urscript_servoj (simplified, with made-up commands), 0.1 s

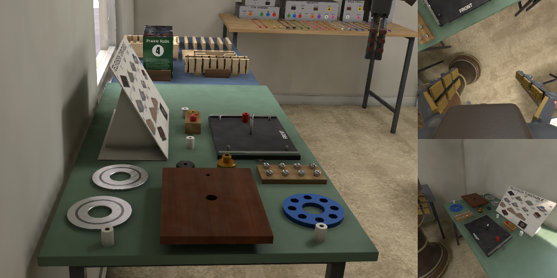R joints 50 15 26 104 0 35 -50, 355 -391 274, 0 0 -100, 0 -100 0, 132. Torso joints 375. Base. Camera 449 1133 577, 23 -89 -38, -96 -27 4
servoj([0.8764, 0.2544, 0.4545, 1.8140, 0.0006, 0.6183, -0.8767])
rq_move(0)
set_torso([0.375])
set_base([0.000, 0.000, 0.0000])

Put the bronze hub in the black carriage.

servoj([0.8750, 0.2610, 0.4539, 1.8078, -0.0010, 0.6204, -0.8741])
set_base([0.019, -0.006, 0.0000])
